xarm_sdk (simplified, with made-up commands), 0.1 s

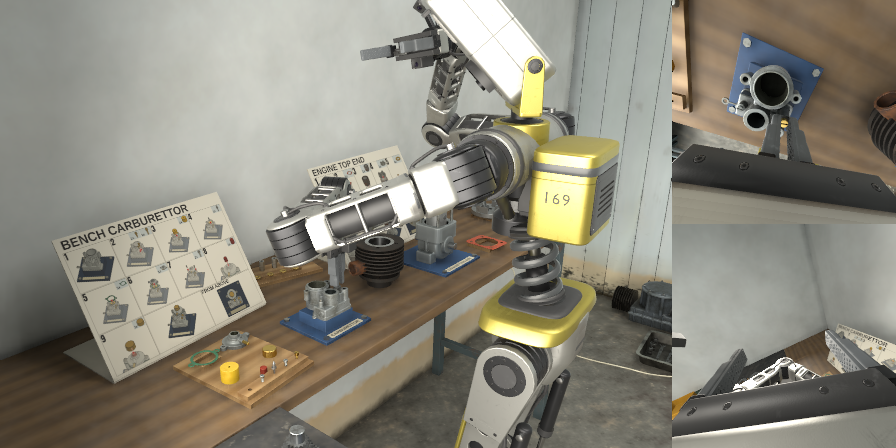R 294 82 1421, 27 96 -7, 95 -27 -15, 110. L 391 127 922, 0 0 -100, 6 -100 0, 10. Base. Camera -371 1106 1482, 58 -75 -33, -79 -61 -2
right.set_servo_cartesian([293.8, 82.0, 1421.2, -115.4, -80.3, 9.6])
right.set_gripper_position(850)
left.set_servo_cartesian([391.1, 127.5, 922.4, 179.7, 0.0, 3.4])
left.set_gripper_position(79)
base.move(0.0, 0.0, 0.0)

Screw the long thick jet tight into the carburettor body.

right.set_servo_cartesian([293.8, 82.3, 1421.3, -115.5, -80.3, 9.7])
left.set_servo_cartesian([390.5, 128.5, 921.6, 179.7, 0.0, -25.3])
left.set_gripper_position(2)
base.move(-0.3, 0.0, 0.0)
